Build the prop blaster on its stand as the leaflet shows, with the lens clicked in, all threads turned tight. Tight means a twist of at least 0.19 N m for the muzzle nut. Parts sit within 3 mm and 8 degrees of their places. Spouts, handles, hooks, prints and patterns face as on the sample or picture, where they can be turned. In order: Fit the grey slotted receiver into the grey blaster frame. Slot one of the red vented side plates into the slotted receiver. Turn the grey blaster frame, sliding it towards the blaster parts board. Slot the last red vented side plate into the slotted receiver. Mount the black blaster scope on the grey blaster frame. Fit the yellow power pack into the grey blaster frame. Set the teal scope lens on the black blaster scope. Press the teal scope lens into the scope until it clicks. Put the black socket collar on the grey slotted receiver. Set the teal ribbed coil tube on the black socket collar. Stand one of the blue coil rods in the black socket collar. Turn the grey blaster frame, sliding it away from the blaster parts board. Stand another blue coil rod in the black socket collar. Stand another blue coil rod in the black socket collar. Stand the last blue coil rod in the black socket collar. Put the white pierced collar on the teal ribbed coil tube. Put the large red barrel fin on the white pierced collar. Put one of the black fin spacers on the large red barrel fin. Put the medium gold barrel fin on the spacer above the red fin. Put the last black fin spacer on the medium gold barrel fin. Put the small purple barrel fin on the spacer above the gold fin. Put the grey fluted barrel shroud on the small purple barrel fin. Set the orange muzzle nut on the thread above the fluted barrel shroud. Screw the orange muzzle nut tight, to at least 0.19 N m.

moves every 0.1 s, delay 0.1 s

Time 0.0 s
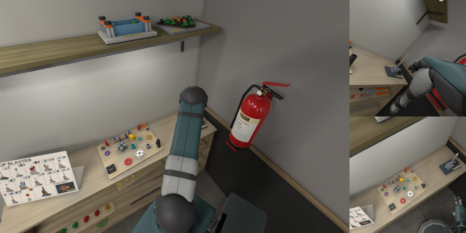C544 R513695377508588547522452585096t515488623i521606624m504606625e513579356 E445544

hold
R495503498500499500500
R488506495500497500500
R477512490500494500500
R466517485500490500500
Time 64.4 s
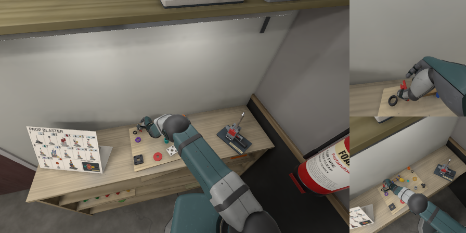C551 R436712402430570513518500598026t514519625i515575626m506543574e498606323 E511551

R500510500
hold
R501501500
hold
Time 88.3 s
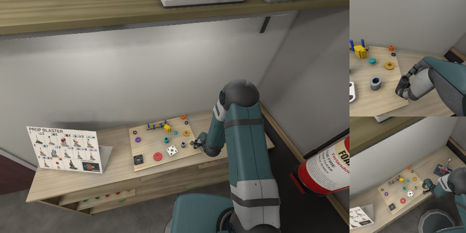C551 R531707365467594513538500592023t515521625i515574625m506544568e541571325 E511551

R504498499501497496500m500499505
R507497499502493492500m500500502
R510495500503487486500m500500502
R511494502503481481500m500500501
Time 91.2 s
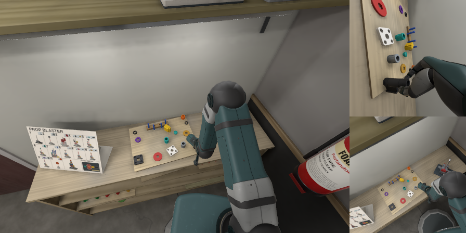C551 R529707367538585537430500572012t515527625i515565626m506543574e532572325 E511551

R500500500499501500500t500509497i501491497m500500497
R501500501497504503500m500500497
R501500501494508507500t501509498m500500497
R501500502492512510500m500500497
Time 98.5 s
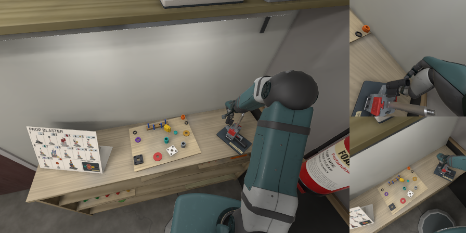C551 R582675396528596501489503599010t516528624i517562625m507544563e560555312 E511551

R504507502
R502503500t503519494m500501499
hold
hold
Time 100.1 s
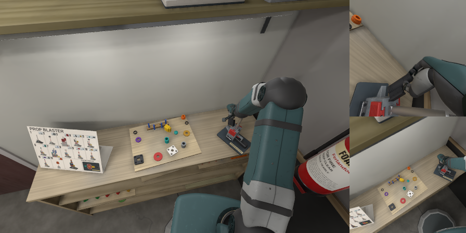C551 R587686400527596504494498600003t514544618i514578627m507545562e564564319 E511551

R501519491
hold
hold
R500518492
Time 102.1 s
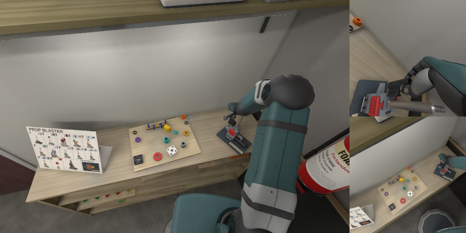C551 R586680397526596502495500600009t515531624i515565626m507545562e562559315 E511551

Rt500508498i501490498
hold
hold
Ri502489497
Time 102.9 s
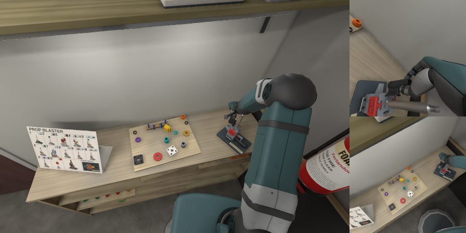C551 R586679397526596502495500600010t514530624i515565626m507545562e562558314 E511551

R495503500497492496500
R496503499497493496500
R497501500
hold
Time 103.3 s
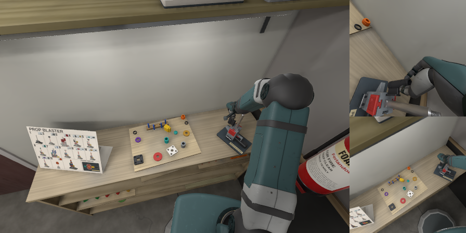C551 R585680397532595500485505599010t514530624i515565626m507545562e561559315 E511551

hold
R500500500
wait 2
R501502499
R501503499
R501504499
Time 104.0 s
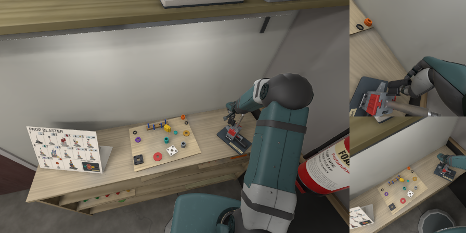C551 R584680397532595500484505599010t514530624i515565626m507545562e561559315 E511551

R500504500
R500503500
hold
Rt501511497i502489497
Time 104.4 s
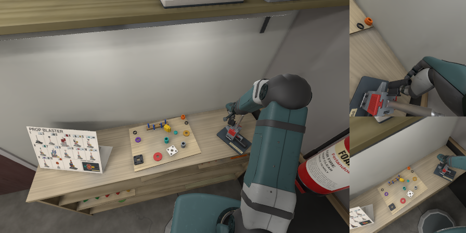C551 R584681397532595500484505599010t514530624i515565626m507545562e561560316 E511551

Rt501513496i502487497
Rt501516495i502486496
Rt502518494i502484496
Rt502515495i502485496
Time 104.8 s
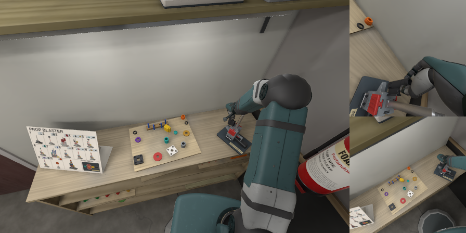C551 R584681397532595500484505599009t514532623i516566627m507545562e561560316 E511551

Rt502507498i501489497
Rt501506498
R501499500
R502498501
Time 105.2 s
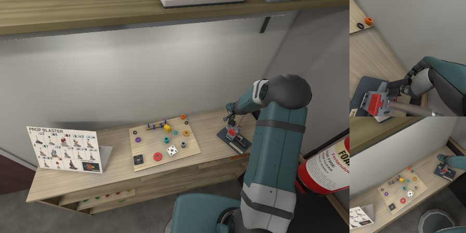C551 R584681397532595500484505599009t514531623i515566626m507545562e561560316 E511551

R501498501
hold
R500499500
hold
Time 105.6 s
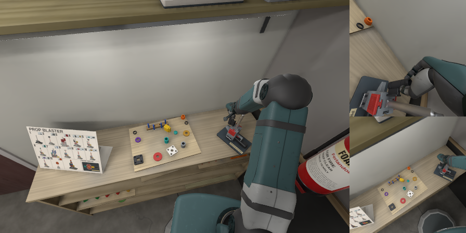C551 R585681397532595500484505599010t514530623i515565626m507545562e561560315 E511551

hold
R500501501
R500502501
R500503501
R500503500
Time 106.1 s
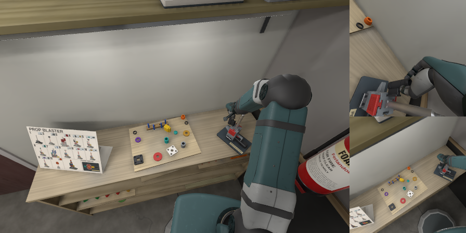C551 R585681397532595500484505599010t514530623i515565626m507545562e561560316 E511551

hold
hold
hold
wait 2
R502502499t501507499i501490498m500500501
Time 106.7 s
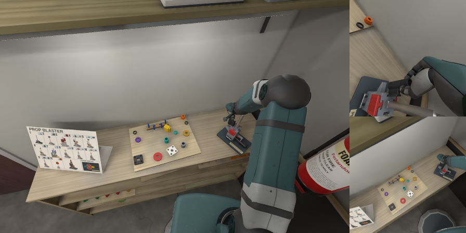C551 R585682397532595500484505599010t514530623i515565626m507545562e561561316 E511551

R503505497t501506499i501491498
R503507497t501506499m500500502
R502506497500501500500t501506499i501492498
R502503498t501505499m500500502
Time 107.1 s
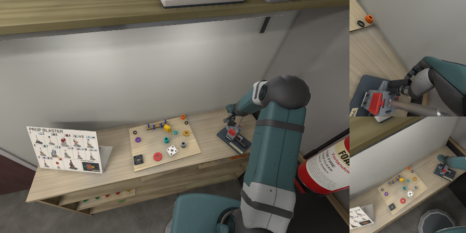C551 R585684396532595500485505599011t514529624i515565626m507545564e562561317 E511551

R501501499
hold
Rm500500501
hold
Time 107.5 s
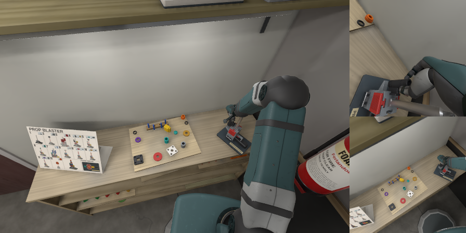C551 R586685396532595500485505599011t515529624i515564626m507545565e562562317 E511551

Rm500499501
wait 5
R501500499
hold
R501500500
R501500500
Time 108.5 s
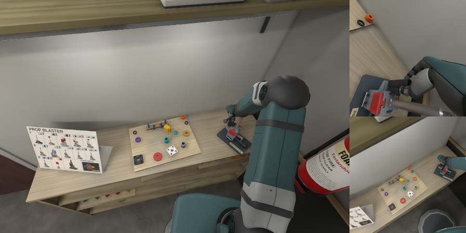C551 R586685396532595500485505599011t515529624i515564626m507544566e562562317 E511551

R501501500
R501505499
R501510499
R500513500
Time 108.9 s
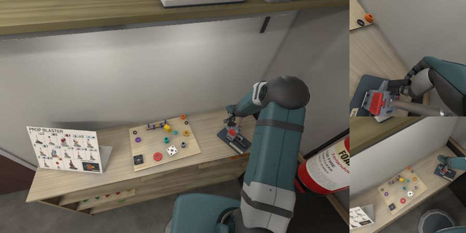C551 R586685396532595500485505599011t515529624i515564626m507544566e563562317 E511551

R500513500
R500510500
R501507499
R501504499
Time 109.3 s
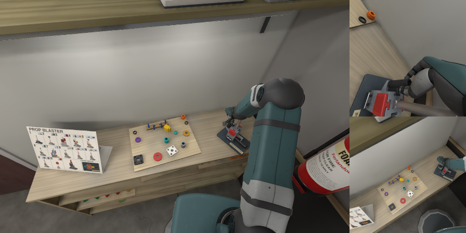C551 R586690396532595500485505599011t515529624i515564626m507544566e563566320 E511551

hold
R500500500
hold
hold
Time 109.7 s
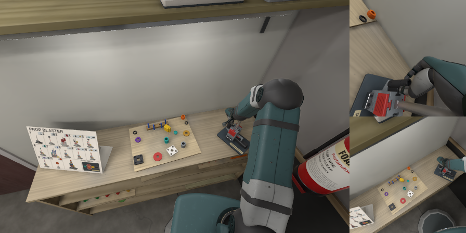C551 R586691396532595500485505599011t515529624i515564626m507544566e563566320 E511551

Rt500504499i500495499m500500501
Rt500501500i500498500m500500501
Rt500499500i500501500m500500499
Rt500497500i500503500m500500499
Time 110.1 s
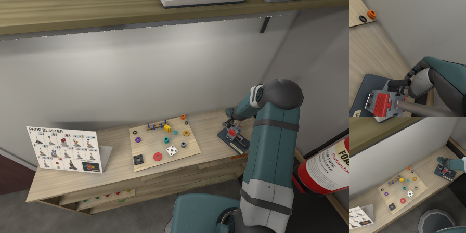C551 R586691396532595500485505599012t514528624i515565626m507544567e563566320 E511551

Rt500495500i500505500
Rt500494500i500507499m500499503
Rt501497500i500504499m500498504
Ri500501499m499500506
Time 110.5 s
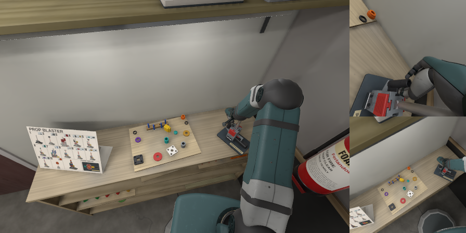C551 R586691396532595500485505599020t514523624i515571626m507543567e563566320 E511551

Rm499501505
R498496500500499500500m500501504
R495492500
R490491500500498500500
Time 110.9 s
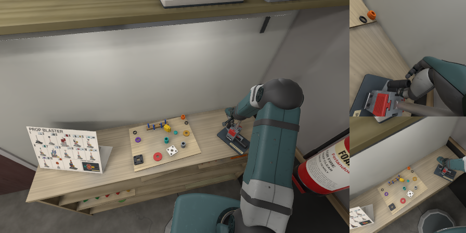C551 R585690396532595500484505599020t515522624i515571625m506543573e563566320 E511551

R486494500500497500500
R486496501500497500500
R488498501500498500500
R493499500
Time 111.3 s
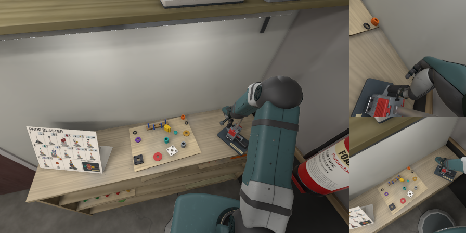C551 R580688396533595501481505598020t515522624i515571625m507543574e561564319 E511551

hold
hold
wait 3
R493501501501501502500t500496500i500503500
R484503501502503504500
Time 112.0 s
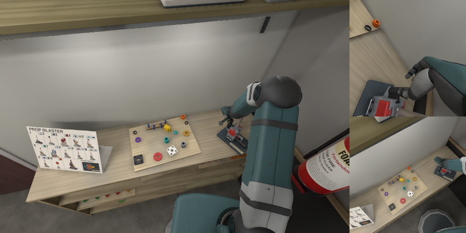C551 R579688396532595502480505598020t515522624i515571625m507543574e560563319 E511551

R472506502504506508500t500497500i500503500
R462508502506509511500
R450510503508511515500
R442512503508512518500
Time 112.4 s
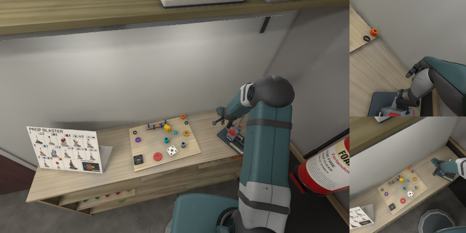C551 R568690397522597505488498599025t515519624i515575625m507543574e555564320 E511551

R437514502508512521500
R436514502507512522500
R436514502506511523500
R436514502506511524500
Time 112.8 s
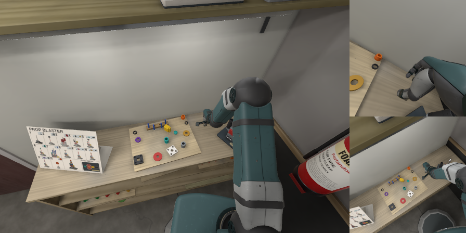C551 R542696399495599514509486599025t515519624i515575625m507543574e545569324 E511551

R435515502505510524500
R435515502504509525500
R436515501502509525500
R439515501501508525500
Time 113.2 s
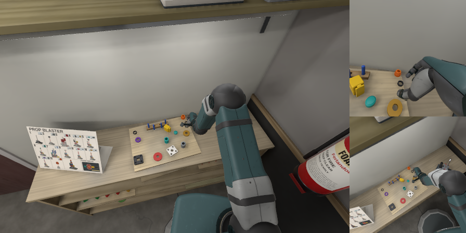C551 R514702400464590524528486595025t515519624i515575625m507543574e532578328 E511551

R447513501501507522500
R457511500500505518500
R469508500500504513500
R480505500500502509500
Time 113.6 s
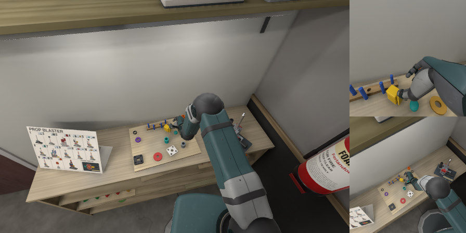C551 R490707401440575530541496591025t515519624i515575625m507543574e521588329 E511551

R490502500
hold
hold
hold
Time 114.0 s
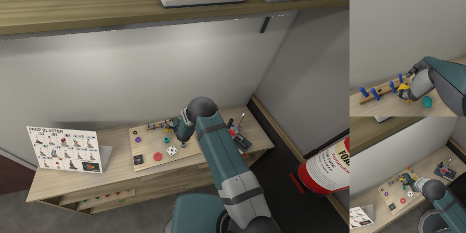C551 R485708401435570531543500590025t515519624i515575625m507543574e518591329 E511551

R500500500
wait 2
R500505500500501501500
R500511500
R500516500
R500517500
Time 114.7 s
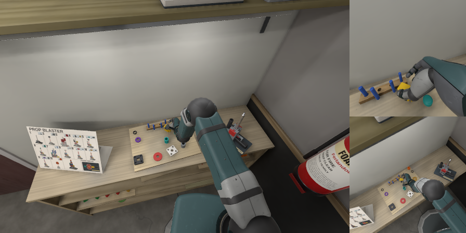C551 R484710401435569531543500590025t515519624i515575625m507543574e518593330 E511551

R501515499
R501510500
R501505500
R500501500
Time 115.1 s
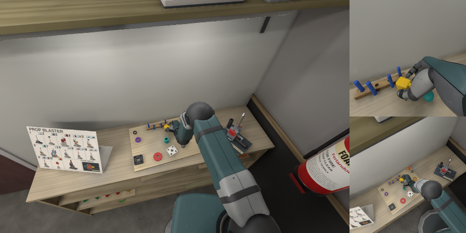C551 R484716401435569531543500590025t515519624i515575625m507543574e517599331 E511551

hold
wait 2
Rt500506500i500496500
hold
Rt500506500i500496500
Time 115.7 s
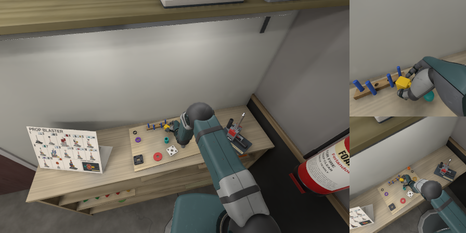C551 R484717401435569531543500590022t515522624i515573625m507543574e517599331 E511551

Rt500505500i500496500
Rt500504500i500496500
Rt500504500i500496500
Rt500504500i500495500
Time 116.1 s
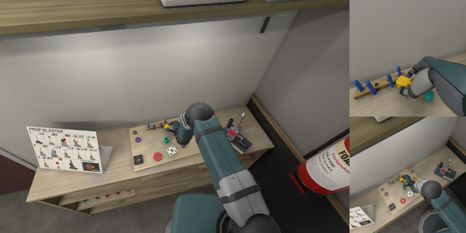C551 R484717401435569531543500590014t515527625i515569625m507543574e517599331 E511551

Rt500503499i500497499
R500499500t501510497i502491497m500500498
R500493500t501516495i502485495m500500497
R502486501t502517494i502483495m500500497
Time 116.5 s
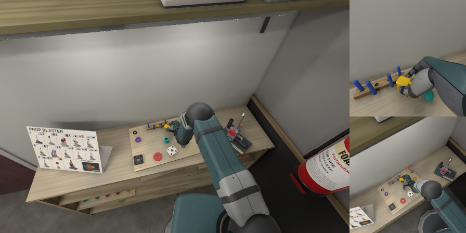C551 R484716401435569531543500590011t515529624i516567625m507543573e517599331 E511551

R509484503500502500500t502517495m500500497
R518486504500504500500m500500497
R528490508500505500500m500500497
R538494510499507500500m500500497
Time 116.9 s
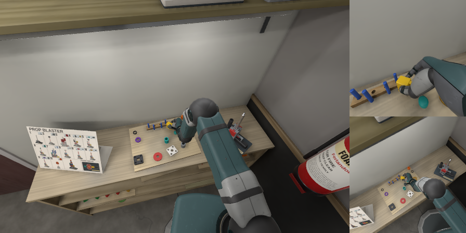C551 R490710403436569533546500589010t515530624i515567625m507543569e520594331 E511551

R548497512499509500500
R556499514499511500500m500500497
R560501514499511500500
R560502515499511500500
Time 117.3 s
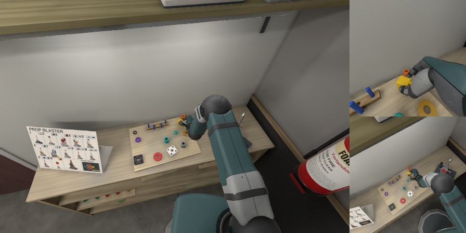C551 R511709408441569541558502581011t515530624i515567625m507543565e530592333 E511551

R555504513499510500500m500501498
R549504512499509500500
R539506509499507500500
R528508506499505500500
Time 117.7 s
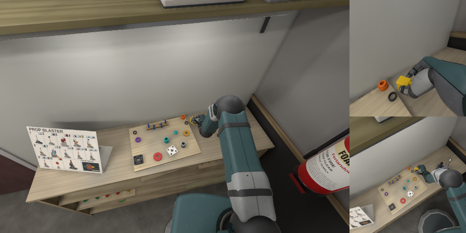C551 R532711414447570548569503573011t515530624i515567625m507544563e542593334 E511551

R516511503
R508511502500501500500
R504508501
hold
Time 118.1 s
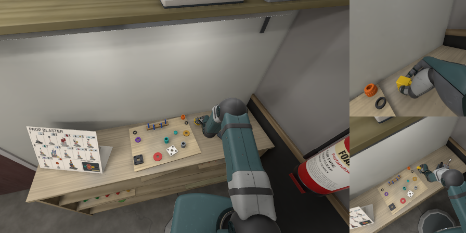C551 R538716415448570549571504570011t515530624i515567625m507544563e546598335 E511551

hold
R501499499500500500500
hold
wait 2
R499503500501500500500
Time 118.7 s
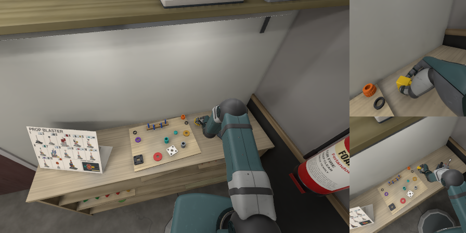C551 R539716415449570549571504570011t515530624i515567625m507544563e546598335 E511551

R499507500
R499507500501500499500
R500505500
R500503500
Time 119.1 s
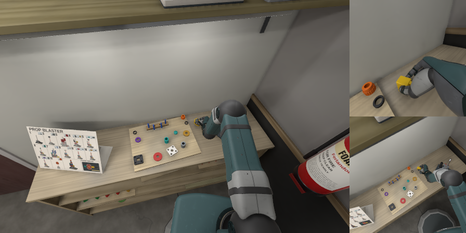C551 R538718415449570549571503570011t515530624i515567625m507544563e546601335 E511551

R500501499500500500500
hold
hold
Rt501512497i502487497m500501500
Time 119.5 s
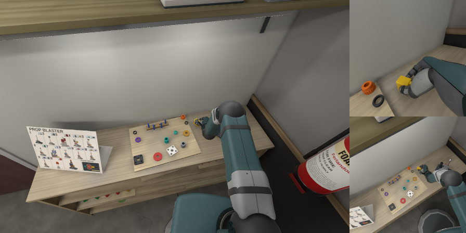C551 R538719415449570550571502570011t515530624i515567625m507544563e546602336 E511551

Rt501504499i501496499m500501500
Rt500499500i500501500m500499500
R500501501t500497500i500503500m500499500
Rt500496500i500505500
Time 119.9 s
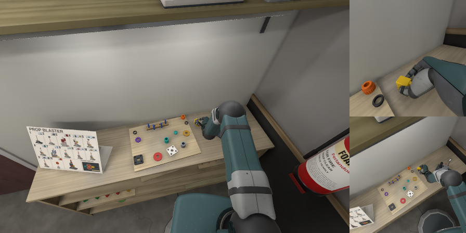C551 R538719415449570550571502570014t515528624i515568625m507544563e546602336 E511551

Rt500491500i500508500m500499505
Rt500493500i500504500m500500506
Rm499501507
Rm499500506
